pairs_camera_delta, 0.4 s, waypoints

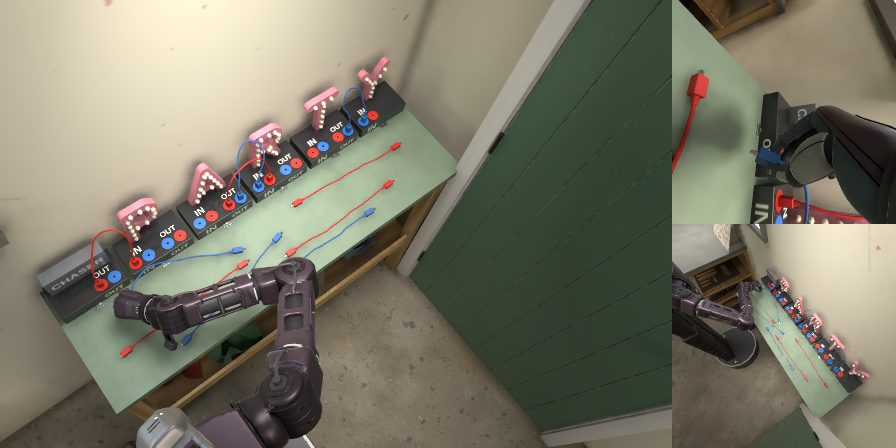R -472 183 1354, -24 -11 96, -97 1 -24, 8, tips 12 27 105, 20 48 106, 5 46 105, -9 36 47, -18 35 43. Base. Camera 2285, 11 -41 -90

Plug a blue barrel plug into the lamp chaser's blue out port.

position x=-4 y=-15 z=+1 rotation rx=+13.9 ry=-7.9 rz=-8.9 grip=-8 thumb thumb_x=+2 thumb_y=+14 thumb_z=-5 index index_x=-2 index_y=-8 index_z=-3 middle middle_x=+0 middle_y=-6 middle_z=-3 ring ring_x=+0 ring_y=+0 ring_z=+0 little little_x=+1 little_y=-1 little_z=+1 | base forward=+0 left=+0 turn_left=+0.0
